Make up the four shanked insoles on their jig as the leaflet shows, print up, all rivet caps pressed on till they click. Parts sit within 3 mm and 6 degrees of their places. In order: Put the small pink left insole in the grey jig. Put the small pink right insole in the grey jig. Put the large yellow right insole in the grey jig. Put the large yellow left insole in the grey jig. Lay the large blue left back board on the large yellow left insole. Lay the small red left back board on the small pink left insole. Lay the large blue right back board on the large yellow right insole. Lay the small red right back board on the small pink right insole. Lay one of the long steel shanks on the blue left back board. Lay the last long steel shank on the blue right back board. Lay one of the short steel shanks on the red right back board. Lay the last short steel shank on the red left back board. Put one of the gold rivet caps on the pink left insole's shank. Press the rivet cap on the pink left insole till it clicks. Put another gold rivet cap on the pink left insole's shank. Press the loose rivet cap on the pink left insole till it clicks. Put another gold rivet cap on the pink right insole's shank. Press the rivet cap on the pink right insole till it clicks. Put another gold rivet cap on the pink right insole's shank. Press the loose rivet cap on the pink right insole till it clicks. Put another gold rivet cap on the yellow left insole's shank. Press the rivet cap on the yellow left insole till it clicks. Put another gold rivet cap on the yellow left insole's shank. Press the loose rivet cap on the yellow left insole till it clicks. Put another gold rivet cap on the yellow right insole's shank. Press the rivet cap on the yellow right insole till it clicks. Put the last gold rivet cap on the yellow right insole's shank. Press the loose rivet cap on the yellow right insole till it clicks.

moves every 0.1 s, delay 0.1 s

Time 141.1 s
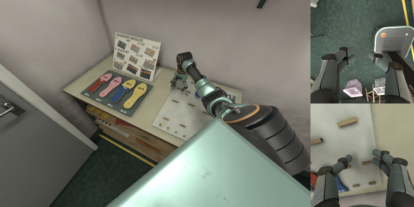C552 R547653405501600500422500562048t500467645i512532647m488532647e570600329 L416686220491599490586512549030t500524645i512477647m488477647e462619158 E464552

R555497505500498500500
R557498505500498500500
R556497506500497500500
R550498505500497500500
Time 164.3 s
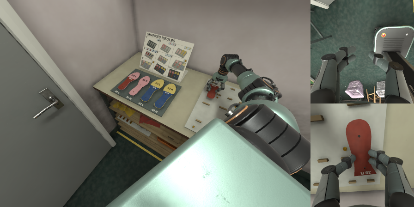C552 R604655402500600500417500556029t500476645i512522646m488523646e590583325 L416686220491599490586512549030t500524645i512477647m488477647e458619158 E464552

B537549516
B533544514
B529539513
B524531510
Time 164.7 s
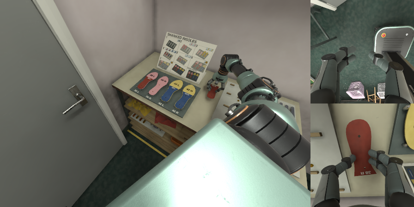C552 R605654402500600500417500556029t500476645i512522646m488523646e592583324 L417686220492599490586512549030t500524645i512477647m488477647e461619158 E464552

B518522507
B511514505
hold
hold
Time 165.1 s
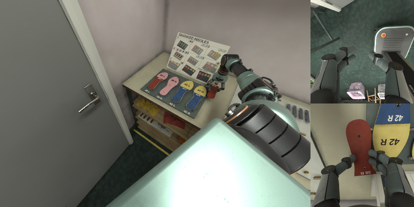C552 R605654402500600500417500556029t500476645i512522646m488523646e596582324 L417686220492599490586512549030t500524645i512477647m488477647e464619158 E464552

hold
hold
hold
hold
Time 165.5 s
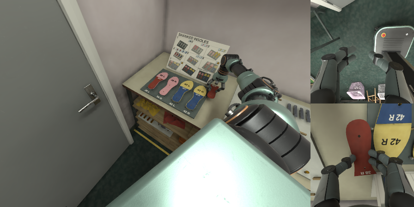C552 R604655402500600500417500556029t500476645i512522646m488523646e594583324 L416685220491599490586512549030t500524645i512477647m488477647e461619158 E464552

hold
hold
hold
hold
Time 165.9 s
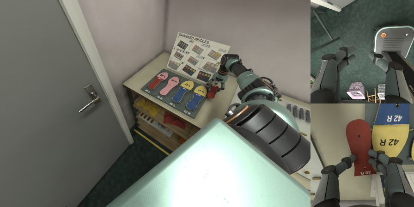C552 R604655402500600500417500556029t500476645i512522646m488523646e594583324 L416686220491599490586512549030t500524645i512477647m488477647e462619158 E464552

R498498499
R492498500
R483498501500501500500
R468499503500502500500
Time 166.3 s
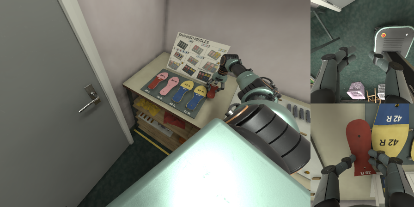C552 R602655402500600500417500556029t500476645i512522646m488523646e594583324 L416686220491599490586512549030t500524645i512477647m488477647e462619158 E464552

R456499505500502500500
R448499506500502500500
R446498507500503500500
R444498507500503500500
